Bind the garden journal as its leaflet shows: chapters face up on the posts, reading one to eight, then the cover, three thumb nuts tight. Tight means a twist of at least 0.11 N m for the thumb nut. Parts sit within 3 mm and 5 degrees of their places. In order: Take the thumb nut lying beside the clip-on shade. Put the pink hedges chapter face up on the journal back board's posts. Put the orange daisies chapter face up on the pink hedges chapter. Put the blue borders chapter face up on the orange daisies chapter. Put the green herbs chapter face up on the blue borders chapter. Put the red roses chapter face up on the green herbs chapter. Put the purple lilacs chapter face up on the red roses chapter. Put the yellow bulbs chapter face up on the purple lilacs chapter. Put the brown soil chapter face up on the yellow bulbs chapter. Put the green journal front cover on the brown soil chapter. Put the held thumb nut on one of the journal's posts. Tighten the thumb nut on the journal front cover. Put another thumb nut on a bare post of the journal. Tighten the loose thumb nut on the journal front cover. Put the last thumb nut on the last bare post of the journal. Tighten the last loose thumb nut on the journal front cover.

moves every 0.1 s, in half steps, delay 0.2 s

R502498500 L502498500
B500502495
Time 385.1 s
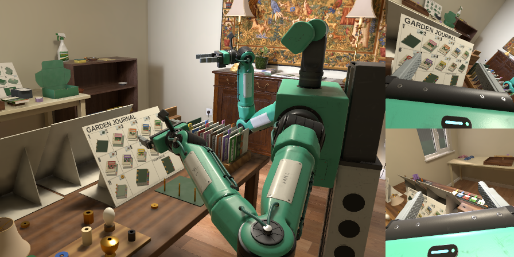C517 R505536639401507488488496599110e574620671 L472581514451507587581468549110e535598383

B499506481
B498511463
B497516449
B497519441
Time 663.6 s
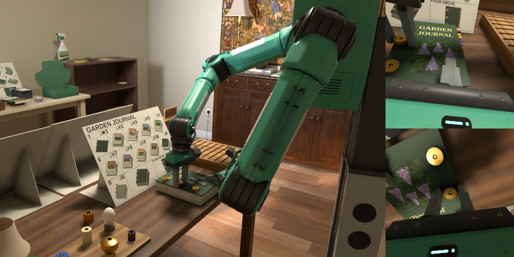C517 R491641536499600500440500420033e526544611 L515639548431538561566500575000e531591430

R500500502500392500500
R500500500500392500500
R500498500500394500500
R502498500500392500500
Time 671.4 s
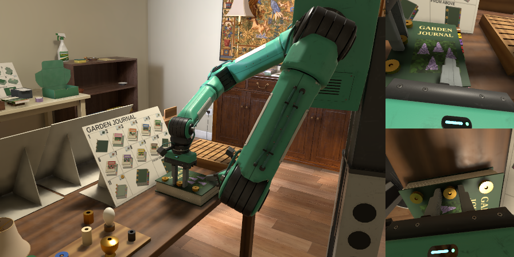C517 R491641536500600501411500546033e532554613 L515639548431538561566500575000e531591430

R500500500500394500500
R500500500500392500500
R500500502500392500500
R500498500500392500500
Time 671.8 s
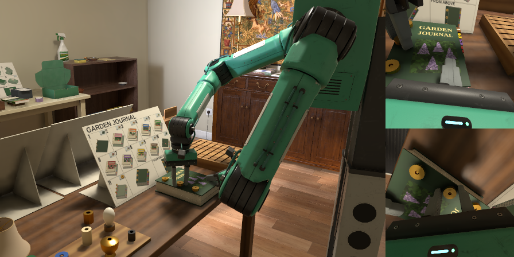C517 R491641536500600501406500467033e528547612 L515639548431538561566500575000e531591430

R502498500500394500500
R502498500498394500500
R502500502500392500500
R500500502500394500500
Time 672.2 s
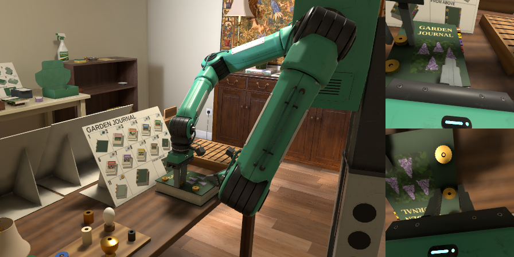C517 R491641536499600500459500409033e524542610 L515639548431538561566500575000e531591430

R500500500500392500500
R500498500500392500500
R502500502500392500500
R500500502500404500500
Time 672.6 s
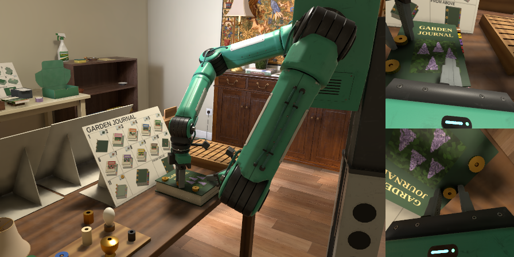C517 R491641536499600500539500408033e522537609 L515639548431538561566500575000e531591430

R502500500500442500500
R500498500500480500500
hold
R500500502500500500484
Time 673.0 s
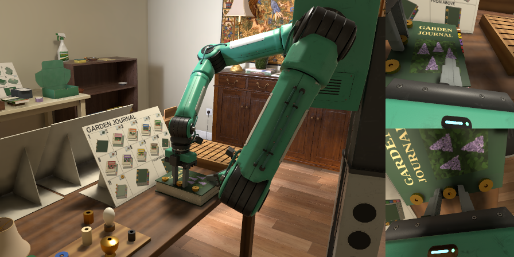C517 R491641536500600500581500442033e520533607 L515639548431538561566500575000e531591430

hold
hold
hold
R502500502500512500500
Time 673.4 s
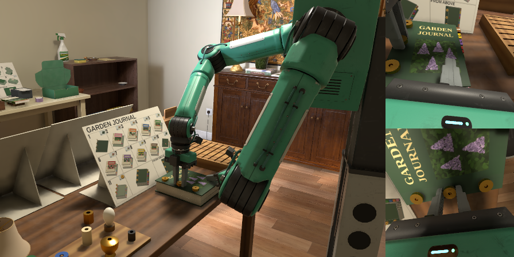C517 R491641536500600500582500443024e520533607 L515639548431538561566500575000e531591430

R502500500500550500491e502504502
R502500500500588500500
R502498500500604500500
R502498500500606500500
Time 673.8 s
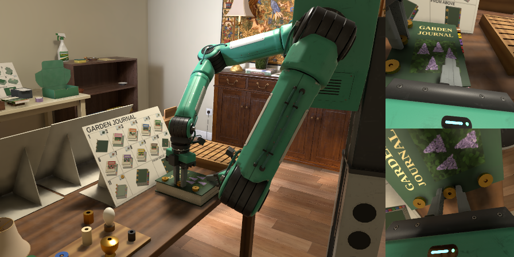C517 R491641536500600500565500424024e520533607 L515639548431538561566500575000e531591430

R502498500500608498500
R502498500500608498500
R502498500500608500500
R502498500500608500500
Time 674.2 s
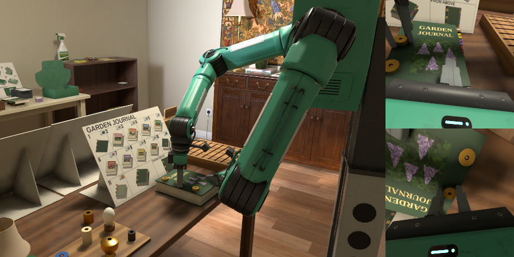C517 R491641536500600500490500401024e522538609 L515639548431538561566500575000e531591430

R502498500500608500500
R502498500500606500500
R500498500498608500500
R500498500498608500500
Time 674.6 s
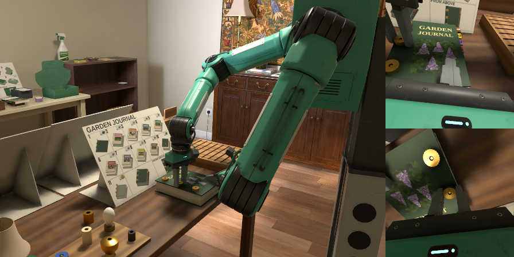C517 R491641536500600501427500432024e525543611 L515639548431538561566500575000e531591430

R500498500500608500500
R500498500500608500500
R500498500500608500500
R500498500500606500500
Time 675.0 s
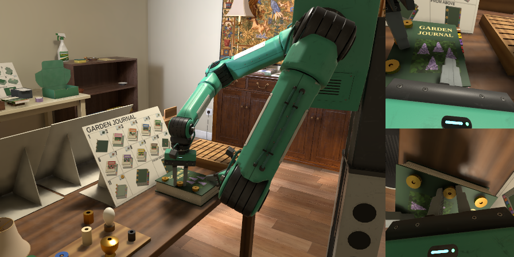C517 R491641536500600501401500516024e529550612 L515639548431538561566500575000e531591430

R500498500500606500500e518524501
R500498500500608500500
R500498500500608500500
R500498500500608500500
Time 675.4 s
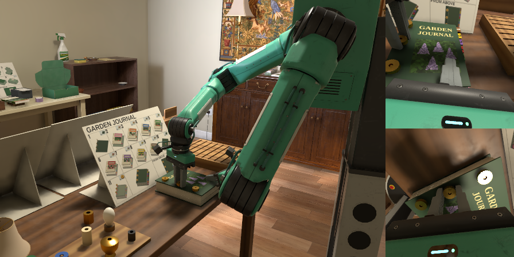C517 R491641536500600501443500582024e533556613 L515639548431538561566500575000e531591430

R500498500500608500500
R500498500500608500500
R500498498500608500500
R500496498500608500500
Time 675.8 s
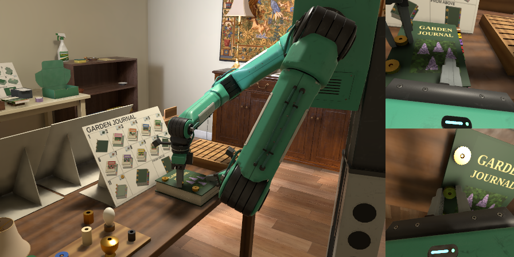C517 R491641536501600500511499599024e538563612 L515639548431538561566500575000e531591430

R500496498500606500500
R500496498500608500500
R500496498498608500500
R500496498498608500500
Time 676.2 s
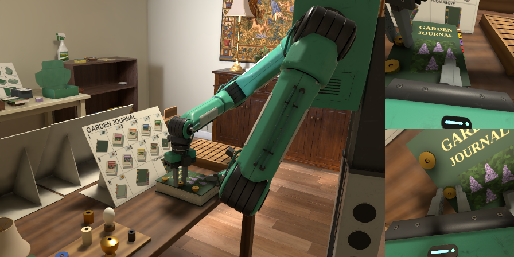C517 R491641536501600500586499552024e544571610 L515639548431538561566500575000e531591430

R500496498500606500500
R500496498500598500500
R500496498500558500500
hold
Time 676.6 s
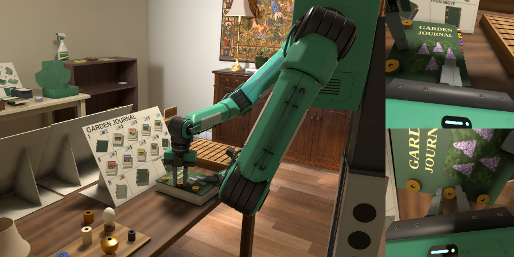C517 R491641536500600500597500474024e551579606 L515639548431538561566500575000e531591430

hold
R500496498498498502515
R500496498498498502509
hold
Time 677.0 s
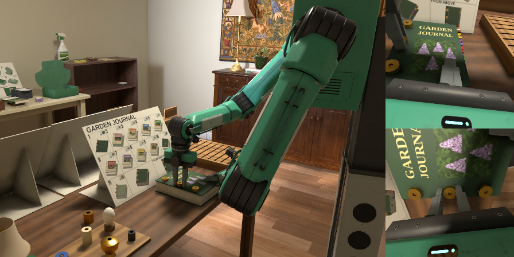C517 R491641536500600500591500458024e554581605 L515639548431538561566500575000e531591430

hold
hold
R500500502500472500500
R500500502502428500500
R500500502502398500500e462460523
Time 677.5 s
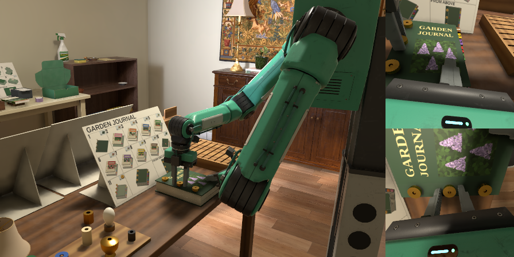C517 R491641536500600499591500458033e554581605 L515639548431538561566500575000e531591430

R502500500500390500500
R502500502500390500500
R502500502500392500500
R500498502500420500500
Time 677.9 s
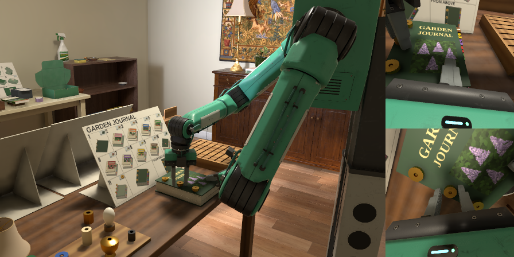C517 R490641536500600500599500514033e547574609 L515639548431538561566500575000e531591430

R500498502500464498500
R502500500
R502500500498500500483
hold
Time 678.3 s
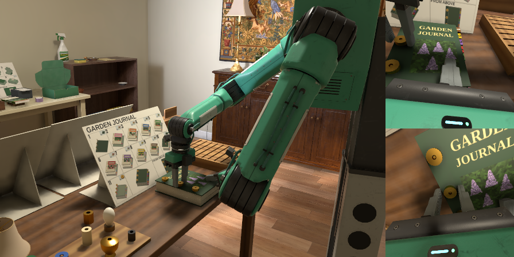C517 R491641536500600500569500572033e543569611 L515639548431538561566500575000e531591430

hold
hold
R500500500500500500492
R500500500500528500500
R500500500500574500500
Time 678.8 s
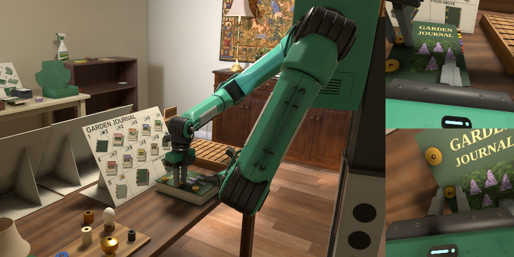C517 R491641536501600500569500572024e543569611 L515639548431538561566500575000e531591430

R498500500500602500500
R498498500500608500500
R500498500500608500500
R500498500500608500500
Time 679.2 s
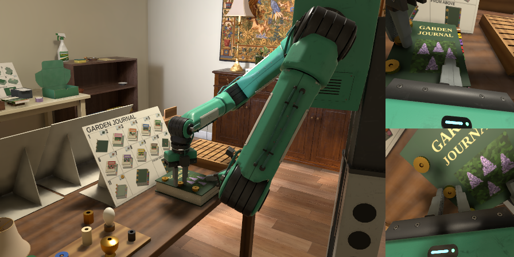C517 R491641536500600500594500534024e547573610 L515639548431538561566500575000e531591430

R500498500500582500500
R500498500500538500500
hold
hold
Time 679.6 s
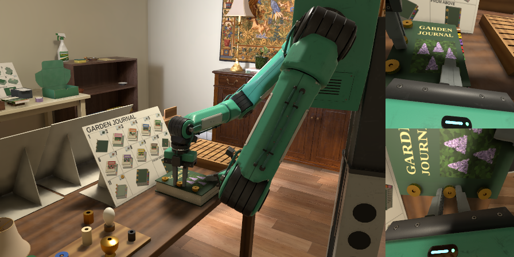C517 R491641536500600500592500462024e553581605 L515639548431538561566500575000e531591430

R500498500500510500500
R500498500498518500500
R500498500498514500500
R500498500500504500500
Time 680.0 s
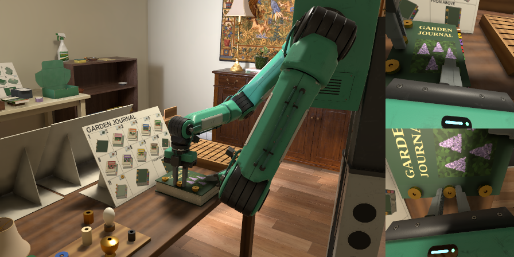C517 R491641536500600500590500457024e554581605 L515639548431538561566500575000e531591430

hold
hold
R500498500500500500514
R500498500500500500509
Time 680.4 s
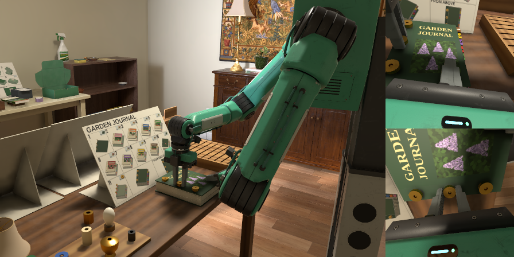C517 R491641536500600500587500450024e554582604 L515639548431538561566500575000e531591430

hold
hold
R502502502500476500500
R502502502500430500500
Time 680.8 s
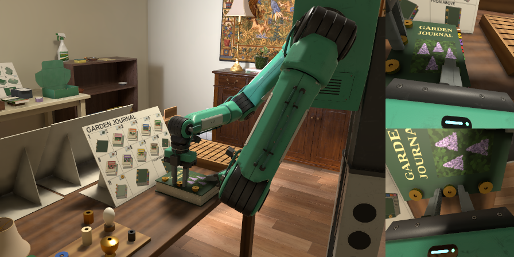C517 R491641536500600500587500450033e554582604 L515639548431538561566500575000e531591430

R500500502500400500500
R500498502500392500500
R502498500500390500500
R502498500498390500500e464458519
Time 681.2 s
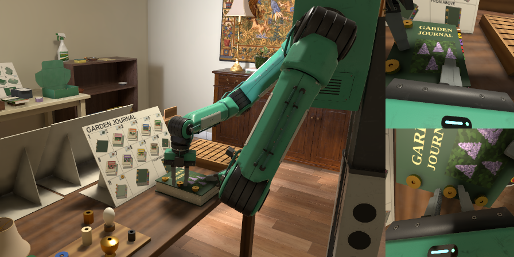C517 R491641536500600500600500502033e550578607 L515639548431538561566500575000e531591430

R500500500498390500500
R500500502500390500500
R502500502500390500500
R500498502500390500500
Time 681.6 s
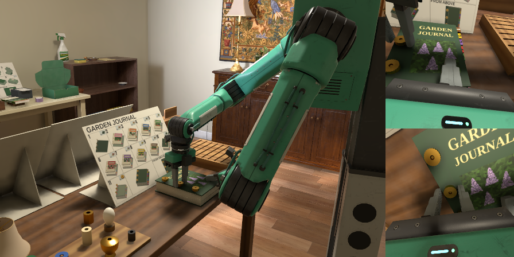C517 R491641536500600500565500576033e543569611 L515639548431538561566500575000e531591430

R500498502500416500500
R500498500498458500500
R502500500
hold
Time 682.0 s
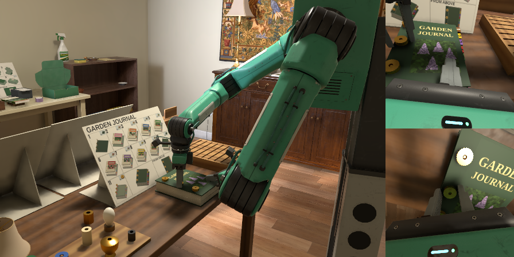C517 R491641536500600500502499600033e537562612 L515639548431538561566500575000e531591430

R500500502500500500484
hold
hold
hold
